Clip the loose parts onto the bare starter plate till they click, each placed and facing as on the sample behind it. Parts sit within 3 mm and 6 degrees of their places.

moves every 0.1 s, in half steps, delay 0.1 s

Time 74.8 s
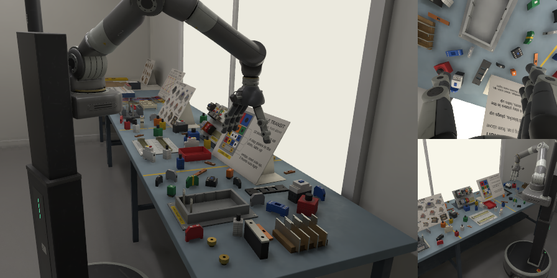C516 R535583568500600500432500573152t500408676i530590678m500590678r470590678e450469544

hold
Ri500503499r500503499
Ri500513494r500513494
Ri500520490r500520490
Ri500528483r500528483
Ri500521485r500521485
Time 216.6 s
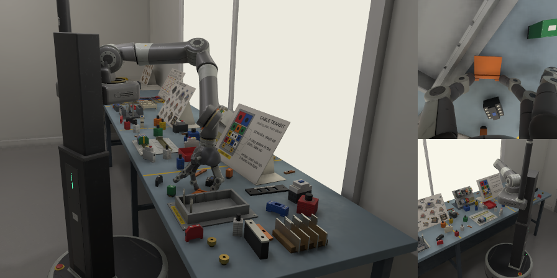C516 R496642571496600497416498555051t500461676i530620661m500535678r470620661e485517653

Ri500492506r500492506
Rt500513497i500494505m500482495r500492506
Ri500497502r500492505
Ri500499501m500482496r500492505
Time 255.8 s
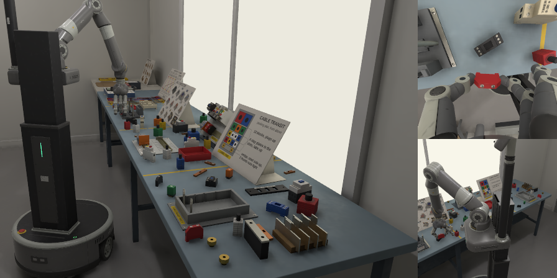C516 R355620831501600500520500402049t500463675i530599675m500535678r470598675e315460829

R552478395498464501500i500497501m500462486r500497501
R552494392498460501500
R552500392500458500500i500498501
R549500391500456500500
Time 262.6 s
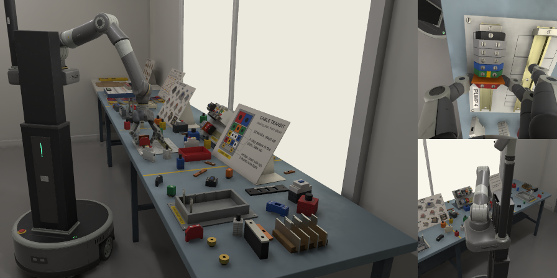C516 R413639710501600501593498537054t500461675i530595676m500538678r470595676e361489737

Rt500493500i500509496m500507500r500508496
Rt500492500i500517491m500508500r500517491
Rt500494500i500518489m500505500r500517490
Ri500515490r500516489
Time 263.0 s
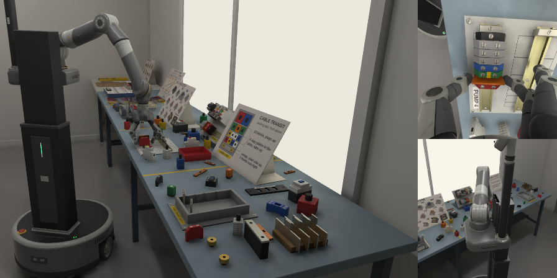C516 R413639710501600501593498537068t500454675i530611667m500545678r470611667e361489737

R500492500t500494501i500513490m500505500r500514490
R500472500t500486501i500510492m500514500
R501446502500502500500t500480500i500507494m500519500r500506495
R502418506500506500500t500484500m500515500r500502498
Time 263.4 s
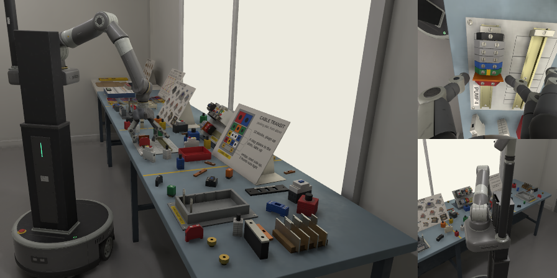C516 R413632710501600501593498536091t500442676i530623659m500557678r470623659e359485738

R510412522500520500500r500502498
R527430554500546500500r500505496
R538458581499568503500
R543482587499574503500r500502498
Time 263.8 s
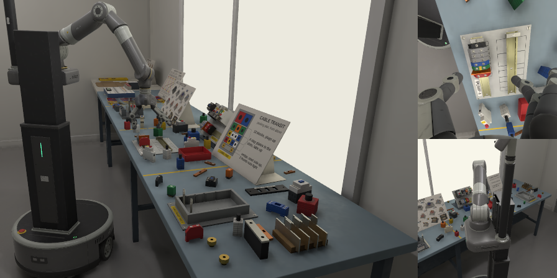C516 R418617721502600500600498504108t500433676i530624657m500565678r470624657e358475752

R540496579501574502500
R535500573500576500500
R533500570500576500500
R532500568500574500500
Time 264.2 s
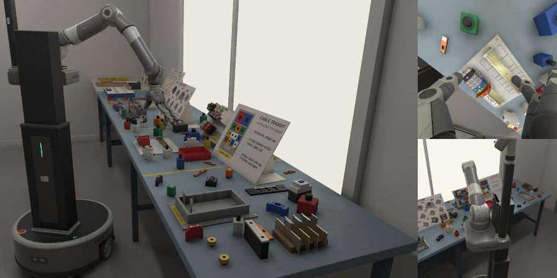C516 R426616737501600500585499448108t500433676i530624657m500565678r470625657e362479770

R531502563500574500500
R531502563500576500500
R530500565500576500500
R531500563500574500500
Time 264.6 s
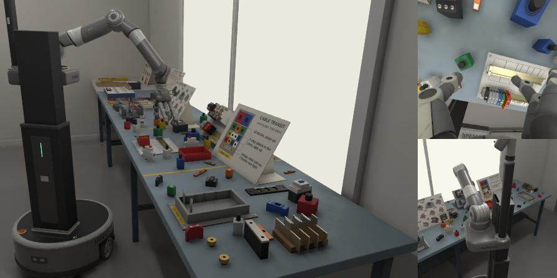C516 R433617752500600499542499409108t500433676i530624657m500565678r470625657e363485786

R530500562500574500500
R531500563502576499500
R531500566502576499500
R532500568500574500500
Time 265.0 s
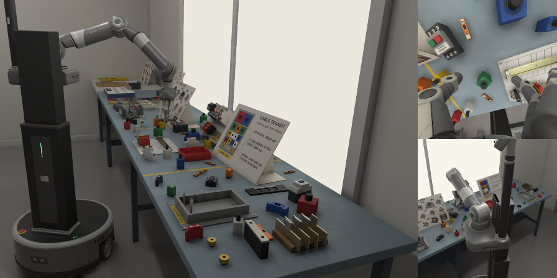C516 R440616766500600500484500401108t500433676i530624657m500565678r470625657e364494798

R534502571500574500500
R539502578499576498500
R541502581499572498500
R540504584502566499500
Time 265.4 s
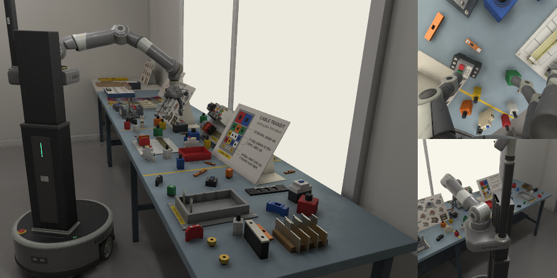C516 R449617784500600499433499426108t500433676i530624657m500565678r470625657e363505809

R533512570502552499500
R521524541502530499500
R508528516502512499500
R503516501
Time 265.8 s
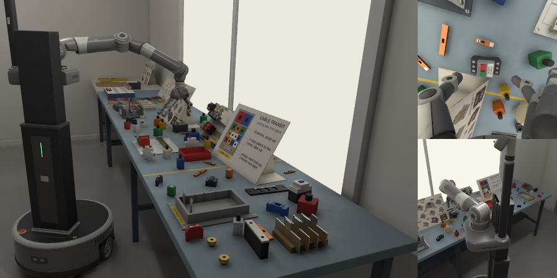C516 R454621794499600500415499447108t500433676i530624657m500565678r470625657e364515811

hold
hold
hold
hold
R503516498499502498500
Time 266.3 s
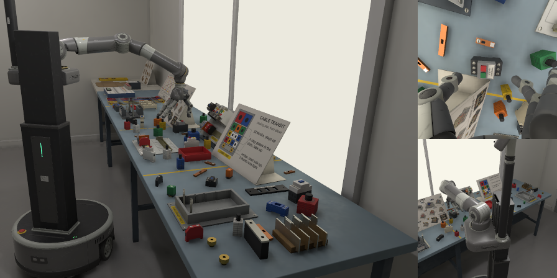C516 R454622794500600500416500446108t500433676i530624657m500565678r470625657e364515811

R507534495
R505548494
R504550495
R501544497
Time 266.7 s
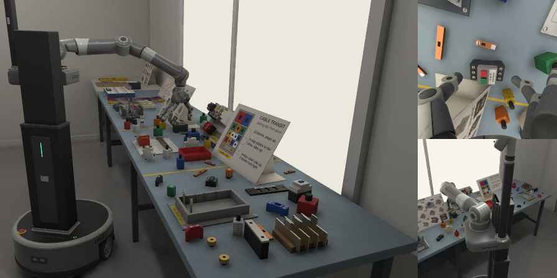C516 R455631793500600500415500447108t500433676i530624657m500565678r470625657e366522808

R500534500
R501520502
R500506500
hold
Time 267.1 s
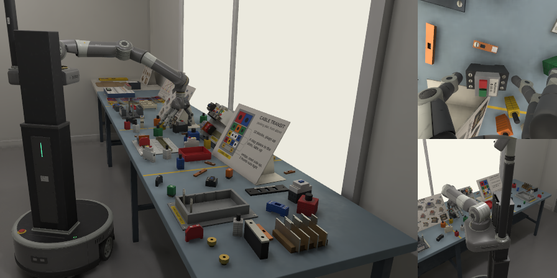C516 R455636793500600500415500447108t500433676i530624657m500565678r470625657e366526807

hold
hold
Rt500505500m500496500
Rt500512500m500488500
Rm500488500
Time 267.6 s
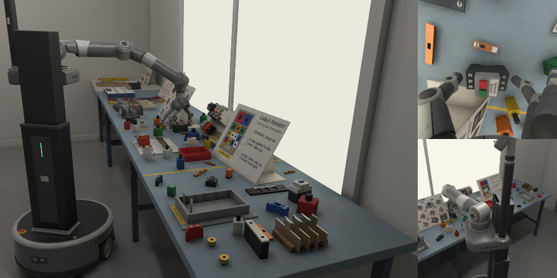C516 R455636793501600500415500447104t500435676i530624657m500563678r470625657e366525807

Rt500509500m500489500
Rm500495500
Rt500493500m500499500
Rt500508500i500497503m500477497r500496503
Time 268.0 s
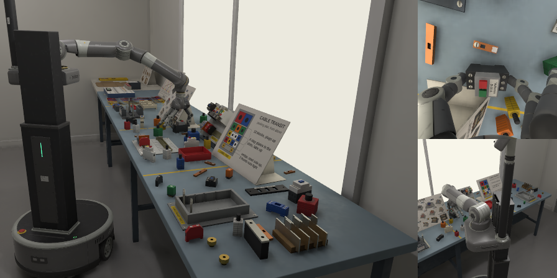C516 R455636793501600500415500447086t500443676i530624657m500553678r470625657e366525807

Rt500524497i500493506m500455489r500493506
Rt500538493i500493506m500443480r500493506
Rt500535494i500492506m500450483r500492506
Rt500535494i500492506m500451484r500492506
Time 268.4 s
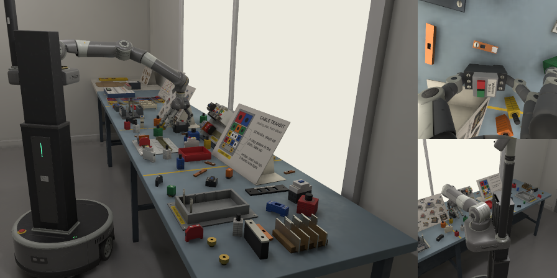C516 R455636793501600500415500447081t500443676i530618663m500547678r470618663e366525807

Rt500530496i500492506m500457488r500492506
Rt500526497i500492505m500461490r500492505
Rt500523498i500492505m500465492r500492505
Rt500522498i500494504m500467493r500492505
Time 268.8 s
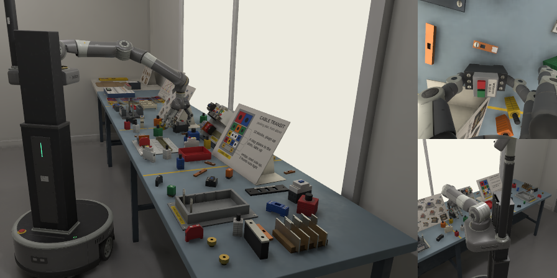C516 R455636793500600500415500447081t500443676i530608670m500547678r470608670e366525807

Rt500521498i500493504m500469493r500492505
Rt500520498i500496502m500469494
R500488500i500498501r500497501
R500468500i500498501m500470494
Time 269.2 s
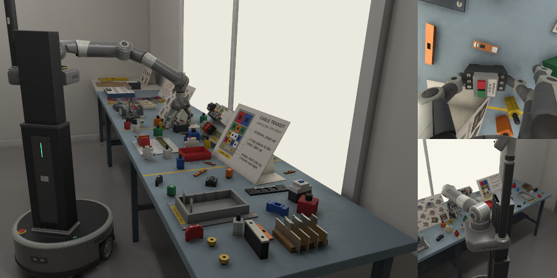C516 R455636793500600500415500447082t500443676i530601674m500547678r470600675e366525808

R497442495500492500500i500497501r500499500
R493420486500474500500t500521498i500498501m500469493r500497501
R488422472500454500500i500498501r500496502
R484440455500438500500i500497501
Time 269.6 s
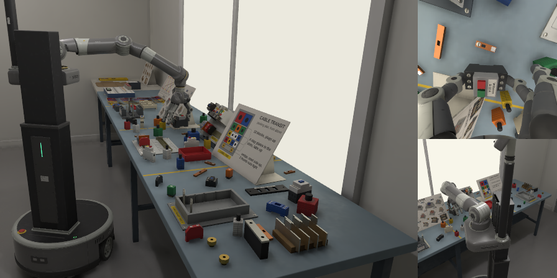C516 R454622791501600500423501436082t500443676i530599675m500548678r470597675e364512809

R479462444499428503500
R478478443499424503500
R477488445500426500500
R479494449500426500500t500525497m500462491r500500499
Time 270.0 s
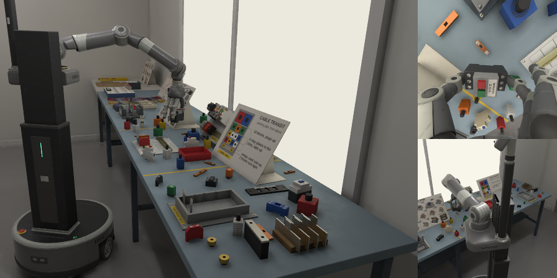C516 R450615779500600500469500405081t500443676i530595676m500548678r470595677e364500802

R481498450498426501500t500538493i500501499m500446481r500501499
R481498450500426500500t500542491m500442477
R482498452501424502500i500499500m500441477
R482496452500424500500r500500501
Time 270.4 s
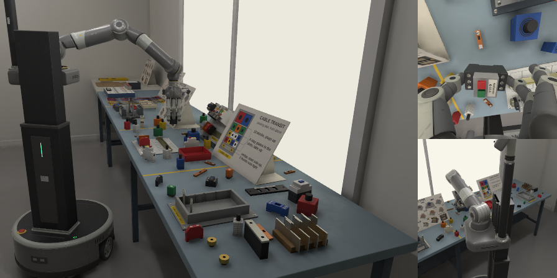C516 R445615767501600500527500404081t500443676i530596675m500547678r470595676e365493792

R480498453500426500500
R480496453500426500500
R481498450498426501500
R479498449499426503500r500500499
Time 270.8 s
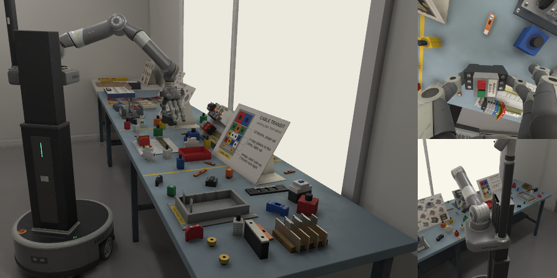C516 R441615757501600500576500434080t500443676i530595676m500547678r470595677e365487781

R481498450501426502500
R480498446500426500500
R476502444500426500500r500499500
R474508440500426500500
